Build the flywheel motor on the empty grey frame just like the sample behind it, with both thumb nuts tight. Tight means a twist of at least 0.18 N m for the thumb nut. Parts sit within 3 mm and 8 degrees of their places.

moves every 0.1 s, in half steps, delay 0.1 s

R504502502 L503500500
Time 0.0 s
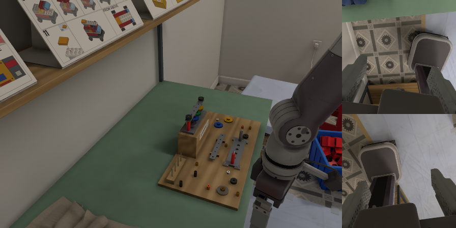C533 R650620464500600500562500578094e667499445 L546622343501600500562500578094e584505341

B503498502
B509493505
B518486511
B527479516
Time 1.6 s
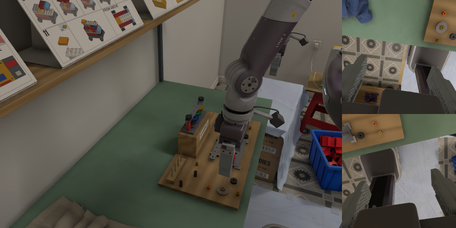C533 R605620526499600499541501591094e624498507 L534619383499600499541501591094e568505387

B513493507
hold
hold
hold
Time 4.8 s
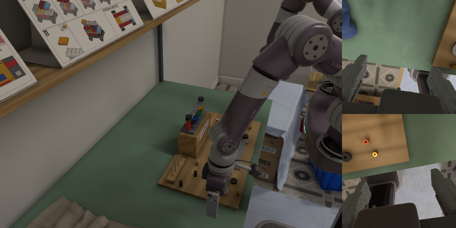C533 R597660527500600500539500592094e617537513 L528661383501600500540500592094e563544391

hold
hold
hold
L501504502
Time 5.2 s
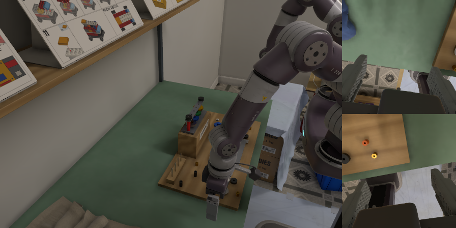C533 R597662527500600500539500592094e618540512 L528663383501600500540500592094e564547391

hold
R500502497500500500460 L503502503500500500460
R492490488500500500460 L512504514500500500460
R479480476500500500460 L522508528500500500460
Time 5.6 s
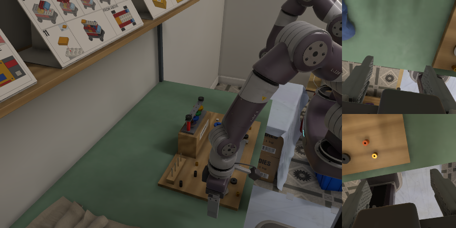C533 R597662527500600500539500592092e617540512 L528663383501600500540500592076e564547391

R459482453500500500460 L532522546500500500467
R442492434 L541536559
R431504424498498501500 L547546566
R430514423 L548550570501498502500
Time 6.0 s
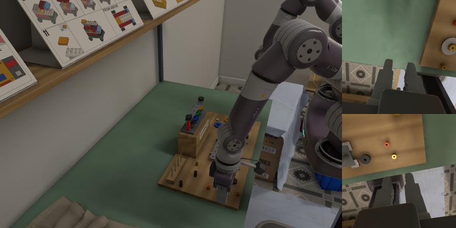C533 R587658516501600501540499592021e615538505 L536668394501600500540500592021e564548396

R430522423 L549552571
R433528423 L549552569
R434534425 L545550564
R436542426 L542548557
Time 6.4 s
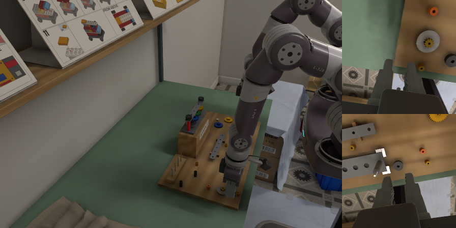C533 R572663501501600501539499592021e605543496 L546679408500600500539500592021e561553406

R438552429497498503500 L533538543
R443560435 L522526531
R454570447 L512512516
R464574459
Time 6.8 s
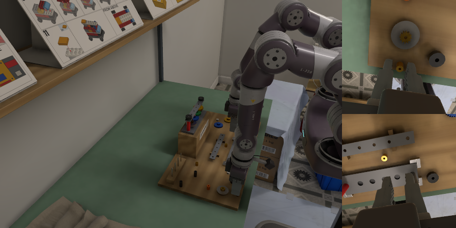C533 R560673487501600500538499592021e594554488 L552686417500600500539500592021e559559415

R480564475500500503500 L498500501
R492548488
R500528497
R500510500
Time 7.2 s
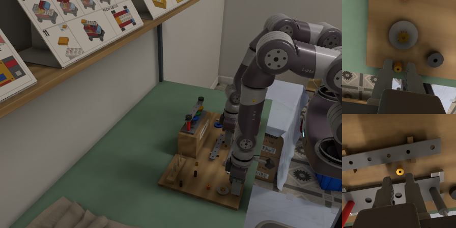C533 R556685483500600501538499592021e586565484 L551686417500600500539500592021e560560415

hold
hold
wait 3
R503504500 L503502500
hold
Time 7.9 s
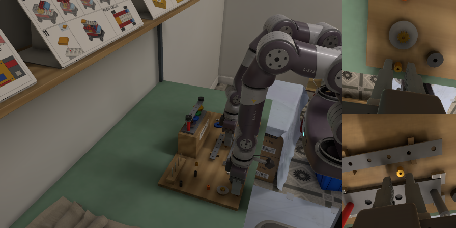C533 R556685483500600500538500592021e586566484 L552686417500600500539500592021e560560415

hold
hold
R498508504
R498516507
R500520506
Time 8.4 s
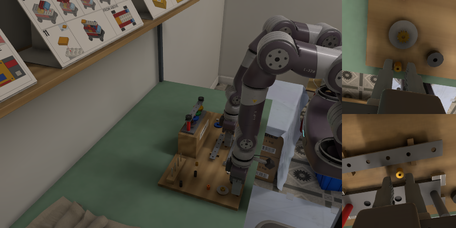C533 R556686483500600500538500592021e585566484 L552686417500600500539500592021e560560415

R501518502
R500512500
R500508500
hold
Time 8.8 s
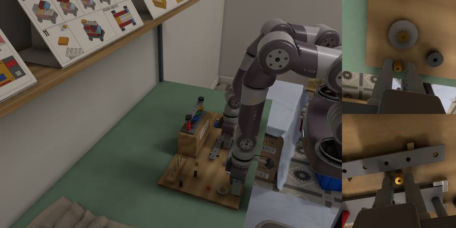C533 R555690484500600500538500592021e584569485 L552686417500600500539500592021e561560415

hold
R503502500499500498479
hold
R503502500500500500500
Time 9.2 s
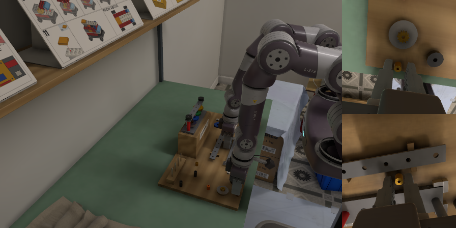C533 R555690484500600500538500592011e584570485 L552686417500600500539500592021e561560415

hold
R502498499
R507484496
R515472490
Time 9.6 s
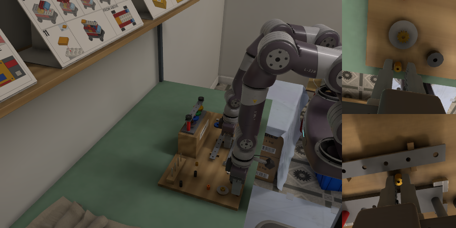C533 R556689484500600500538500592011e584569485 L552686417500600500539500592021e561560415

R531470478
R546476468
R546486468
R534494475
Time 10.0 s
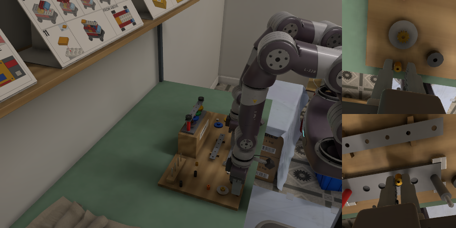C533 R562683479500600500538500592011e588563482 L552686417500600500539500592021e561560415

R518500487
hold
hold
hold
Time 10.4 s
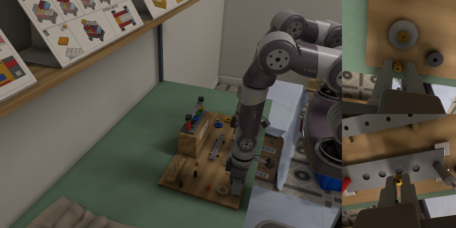C533 R566683476500600500538500592011e590561479 L552686417500600500539500592021e561560415

R501514502
R501526502
R501524502
R501514502
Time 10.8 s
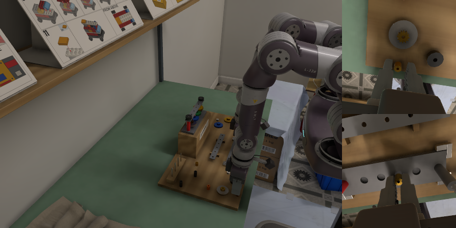C533 R566685476501600500538500592011e589563479 L552686417500600500539500592021e561560415

R503510500
R502510499
hold
hold
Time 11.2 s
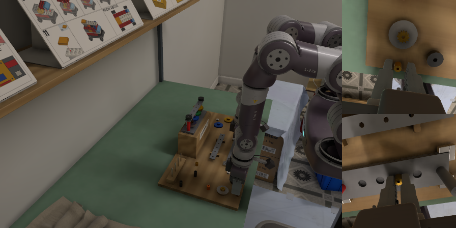C533 R566688476500600500538500592011e588565479 L552686417500600500539500592021e561560415

hold
L503508500
L503514500500498500500
L503518500
R501502502 L504518499
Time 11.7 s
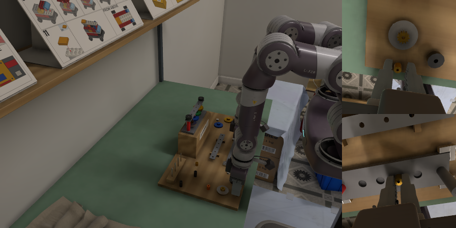C533 R566688476500600500538500592011e588565479 L552687417500600500538500592021e560561415

R501504502 L503512500
R501506502 L503508500
L500504500
R502504499
